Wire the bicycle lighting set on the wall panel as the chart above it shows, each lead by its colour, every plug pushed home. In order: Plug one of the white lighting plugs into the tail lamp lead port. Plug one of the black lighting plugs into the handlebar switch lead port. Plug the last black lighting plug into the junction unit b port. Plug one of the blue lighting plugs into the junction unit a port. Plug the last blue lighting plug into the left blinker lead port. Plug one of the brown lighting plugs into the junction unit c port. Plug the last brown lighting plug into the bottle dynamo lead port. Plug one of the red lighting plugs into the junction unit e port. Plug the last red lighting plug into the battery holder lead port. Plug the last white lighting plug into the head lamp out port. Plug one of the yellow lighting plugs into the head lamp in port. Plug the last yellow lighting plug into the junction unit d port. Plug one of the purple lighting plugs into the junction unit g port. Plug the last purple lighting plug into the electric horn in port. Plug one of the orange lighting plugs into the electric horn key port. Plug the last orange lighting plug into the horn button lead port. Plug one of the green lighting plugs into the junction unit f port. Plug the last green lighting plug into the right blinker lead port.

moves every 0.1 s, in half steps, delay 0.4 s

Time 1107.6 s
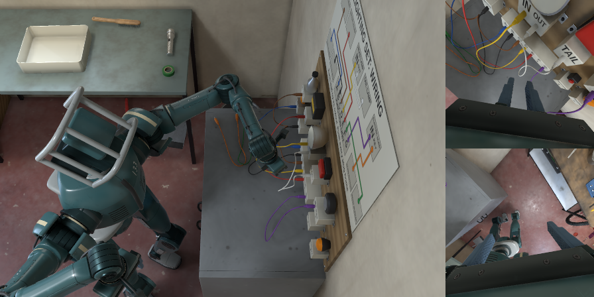C559 R436774319500600500453500412110e371749297 L543820435530593523561500421025e501786490

L444552608503446501500
L443554606504446501500
L443556604506448500500
L444558602508448499500
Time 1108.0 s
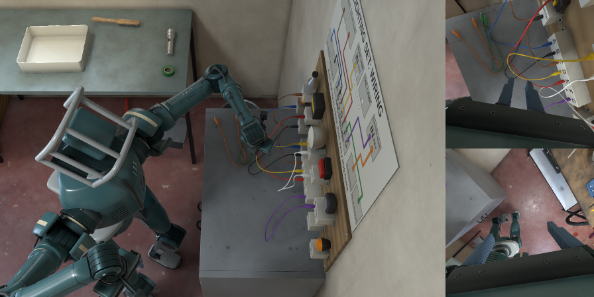C559 R436774319500600500453500412110e371749297 L531830458517593531588500452025e491793507

L441562598509450501500
L440562597511452501500e422514537
L437562595511452502500e426514530
L436564592514454504503e433508525
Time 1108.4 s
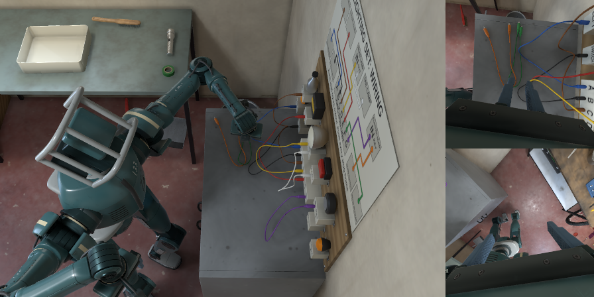C559 R436774319500600500453500412110e371749297 L519841480504592538599500489025e476798521

L439564586516462505500e441500520
L441562581515472506500e449498513
L453550567510484505500
L465540552508492504500
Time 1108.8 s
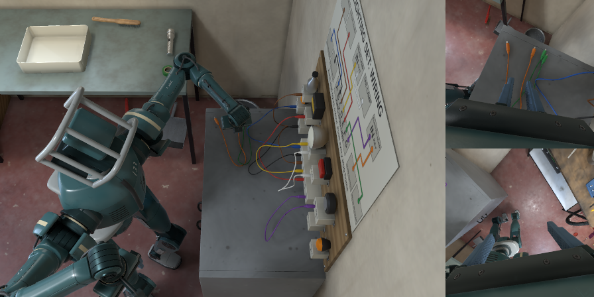C559 R436774319499600500453500412110e371749297 L505854501488589544597500525025e459801529

L479526532505496502500
L489514517
hold
hold
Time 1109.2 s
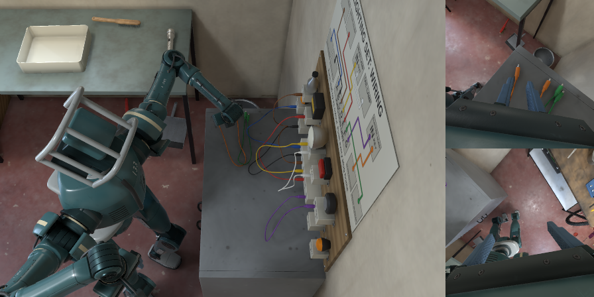C559 R436774319500600500453500412110e371749297 L492867519474583550589500546028e447801533

L500500500
hold
L501504502
L494520508
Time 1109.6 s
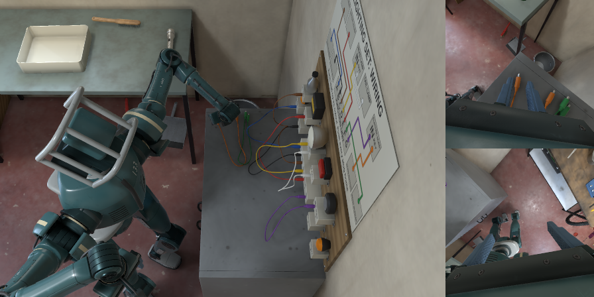C559 R436774319500600500453500412110e371749297 L489870522473582551588500547028e445800533

L490536514
L491540511
L497536503
L500526500
L500516500
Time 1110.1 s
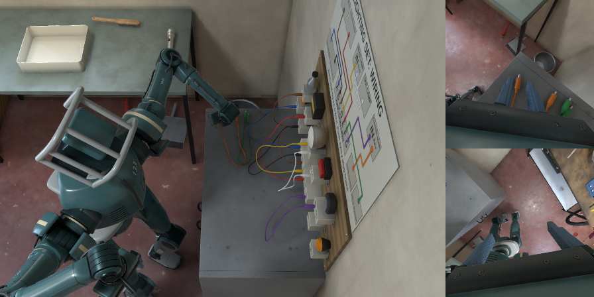C559 R436774319500600500453500412110e371749297 L488874524473582551588500547028e445800533

L500510500
L500512500498500501473
hold
hold
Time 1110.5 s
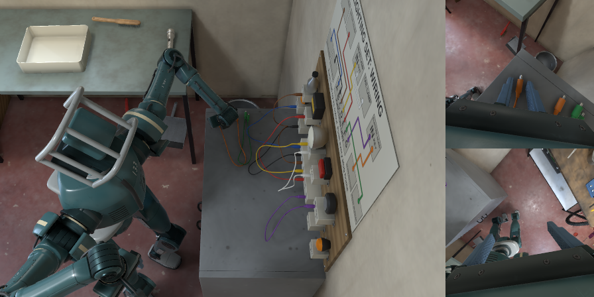C559 R436774319500600500453500412110e371749297 L488879524473581551588500547027e448800533

hold
hold
hold
hold
hold
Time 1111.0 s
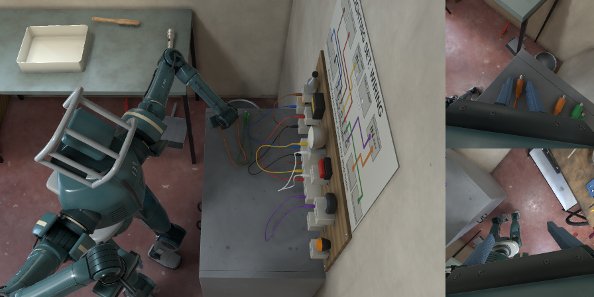C559 R436774319500600500453500412110e371749297 L488879524473581552588500547026e448800533

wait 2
L502490493498504501500e492508501
L507468483498508501500
L517440464497520499500
L522426448497532499500
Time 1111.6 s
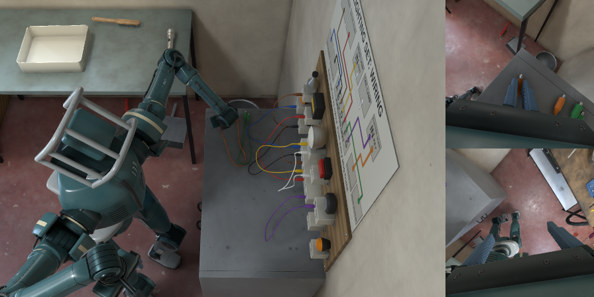C559 R436774319500600500453500412110e371749297 L488879524473581551588500547010e448800533

L529422435497546499500
L532426428497554499500
L535428423496558499500
L535430418494558500500
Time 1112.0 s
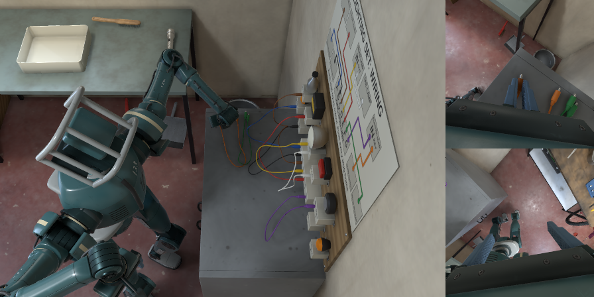C559 R436774319499600500453499412110e371749297 L491871519479583552593501537010e447800533

L537434416494558500500
L536440414494558500500
L535442410494558502500
L532444407495558504500
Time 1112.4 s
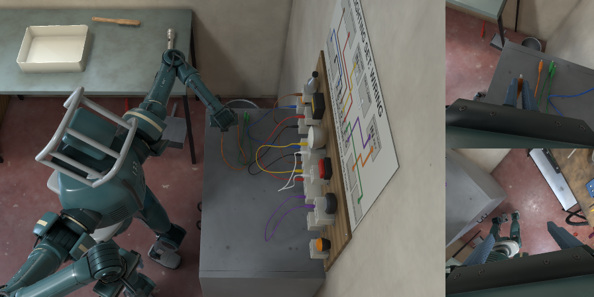C559 R436774319499600500453499412110e371749297 L498855504500585553600501500010e452800532

L529444406495558504500
L525444405493558504500
L516446404493558504500
L506448401495556504500
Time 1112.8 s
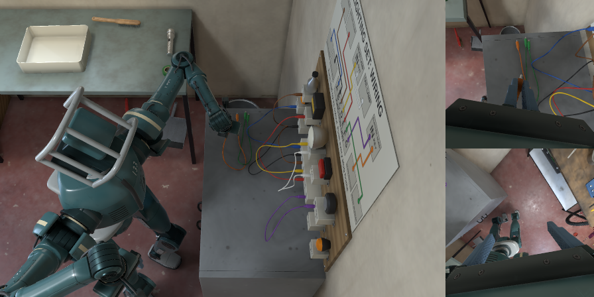C559 R436774319499600500453499412110e371749297 L506842485520587545591500458010e465800527

L497452399497552503500e564472446
L491454400499550504500e563462438
L489456398499548504500
L489456398499548504500
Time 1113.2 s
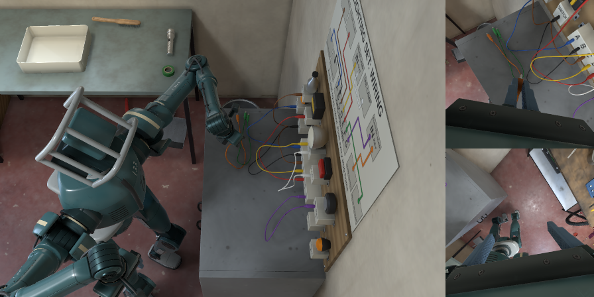C559 R436774319499600500453499412110e371749297 L511832467531590531570501428010e476798521

L489456398497544503500e546456429
L489456398499538503500e538444426
L487458399500530500500e528430421
L485458400499520498500e517420420
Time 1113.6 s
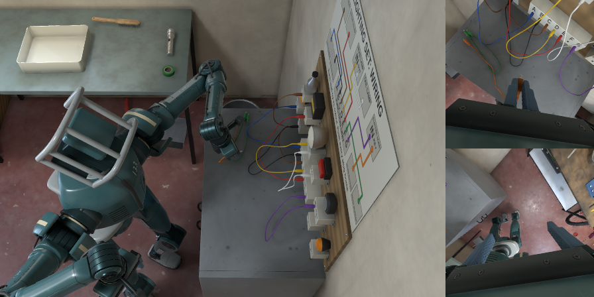C559 R436774319499600500453499412110e371749297 L510821443538591515534501406010e493789505

L485456401499514496500e511424414
L484458404501510496500e502428413
L486464416501508496500e496442421
L489470430499506496500e495460436
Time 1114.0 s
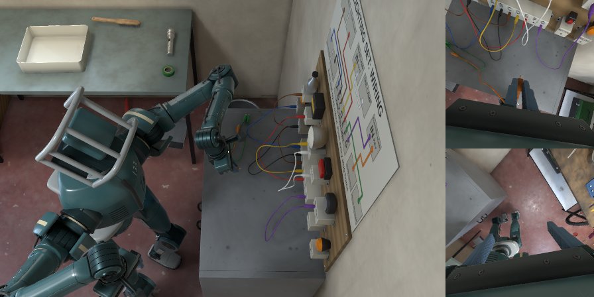C559 R436774319499600500453499412110e371749297 L508812424539592505511501401010e498779493

L492478452
L494486470499504498500
L497494486
hold
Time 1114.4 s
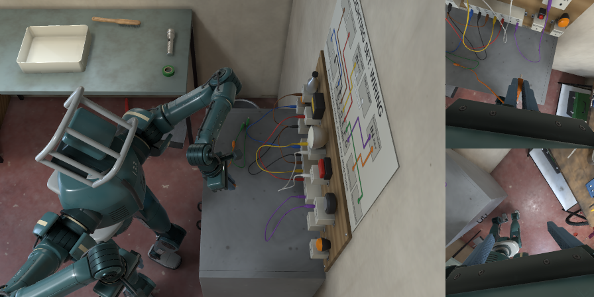C559 R436774319499600500453499412110e371749297 L506804404542591502503501400010e499764475

hold
hold
L500500500
hold
